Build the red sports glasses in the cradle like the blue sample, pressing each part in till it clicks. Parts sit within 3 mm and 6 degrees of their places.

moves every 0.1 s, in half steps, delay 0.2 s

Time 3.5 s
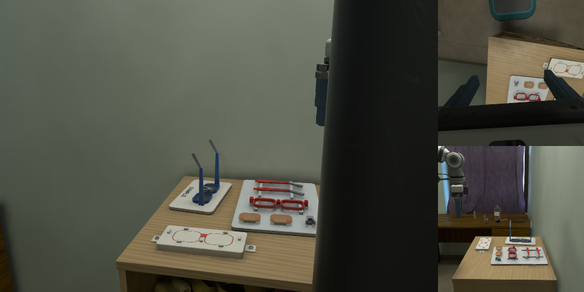C516 R554530391500600500400500496110e548449302

hold
B496500498
B487500494
B475500488
B464501481
B457501475
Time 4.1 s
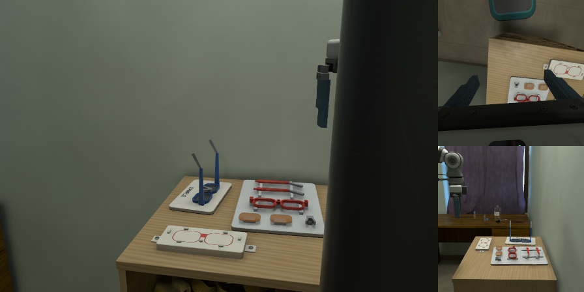C516 R554530388500600500400500496110e548449299

B455501473
B457501472
B463501474
R500500500 B474501478
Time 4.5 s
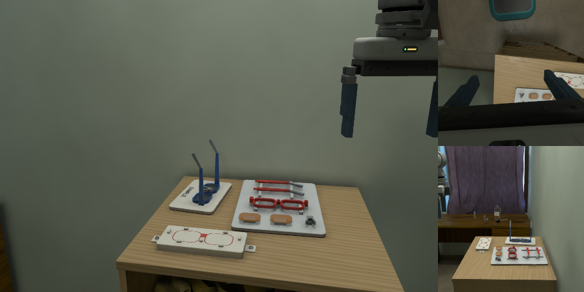C516 R559530369500600500400500500110e548449283

B487501485
B499502498
B506503512
B512503529
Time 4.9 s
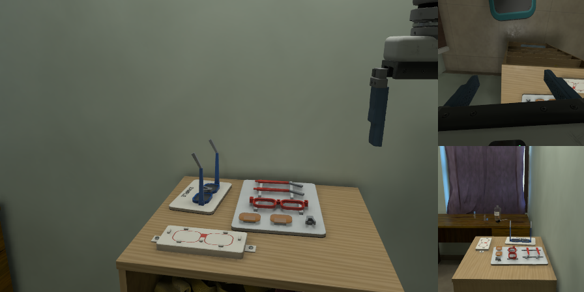C516 R563530359500600501400500504110e549449272

R498500499 B517504549
B522504565
B526504576
R500500500 B529504585
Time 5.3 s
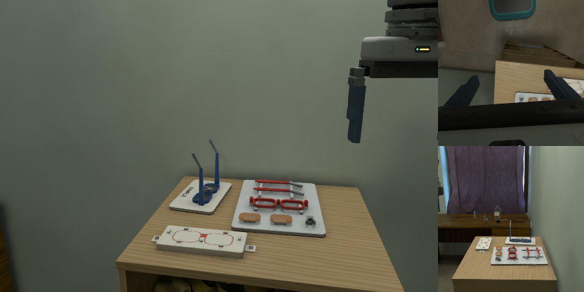C516 R555530366500600500400500497110e548449276

B533506592
B533505595
B530503594
B529506590
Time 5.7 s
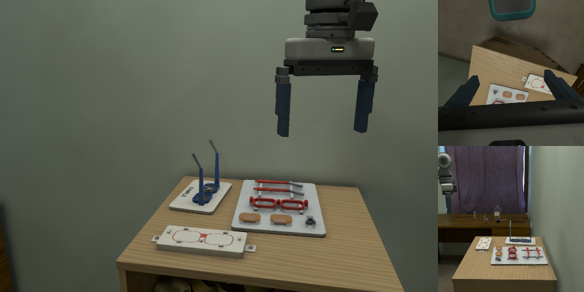C516 R532530378500600500403500477110e544449287

B527509578
B521505565
B517506554
B515510532
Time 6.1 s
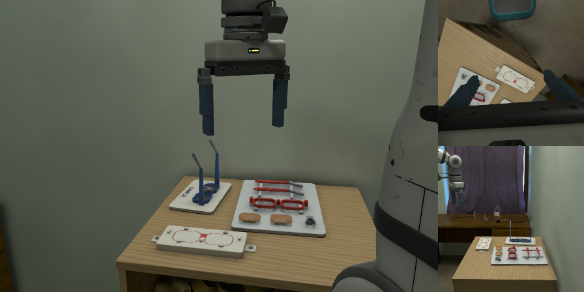C516 R505531383500600500411500455110e539449298

B509510518
R504498499 B504510509
R511496499
hold
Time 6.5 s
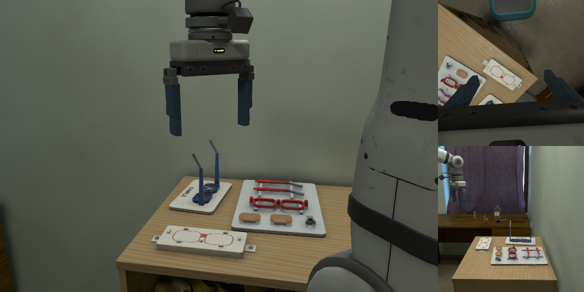C516 R496530384500600500415500447110e535449304

hold
hold
R501500498
hold
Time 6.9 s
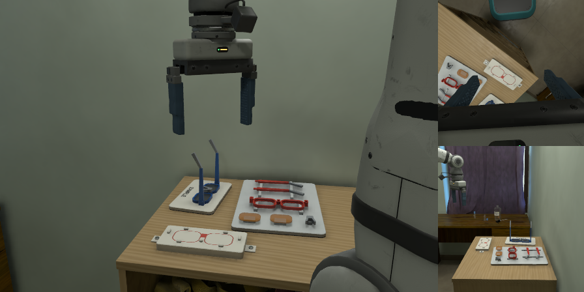C516 R497530384500600500415500447110e535449304

hold
hold
hold
R500498500 B500500500
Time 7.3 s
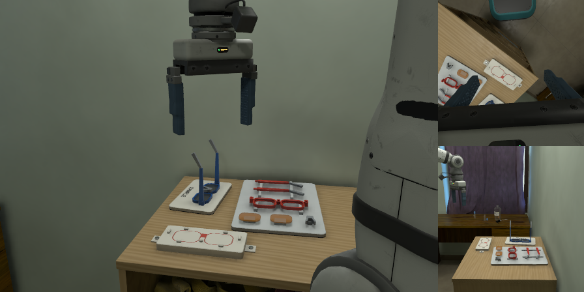C516 R497530384500600500415500447110e535449304

R500488500e500488500
R500472500e500472500
R500456500e500460500
R500448500e501456498
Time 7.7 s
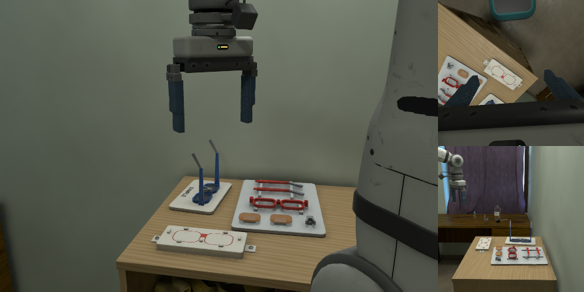C516 R497528384500600500415500447110e535448304

R500448500e501456498
R500454500e500456500
R500468500e499456504
hold
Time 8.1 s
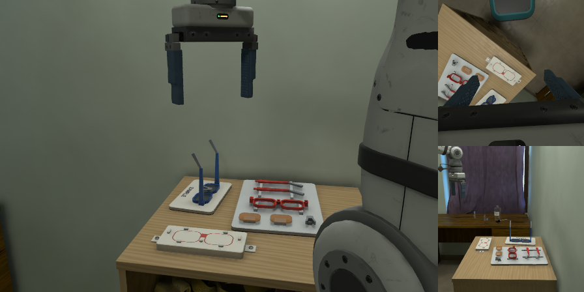C516 R497518384500600500415500447110e536440303

hold
hold
hold
hold
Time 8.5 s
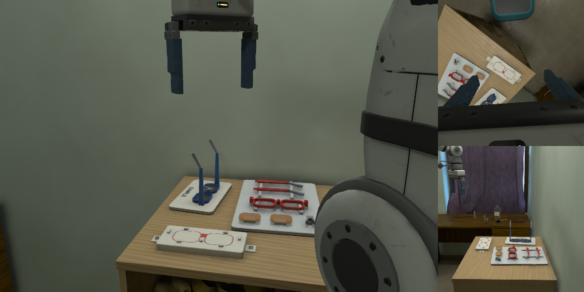C516 R497515384500600500415500447110e535434304

R504504507500502500460
R509514517500504500460
R521536542500512500460
R533558564500518500460
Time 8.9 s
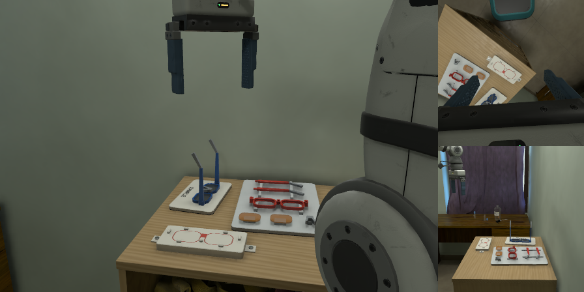C516 R497516385500600500415500448107e535434304

R542574582500524500460
R548580590500526500460
R549582592500526500460
R549582594502526499468
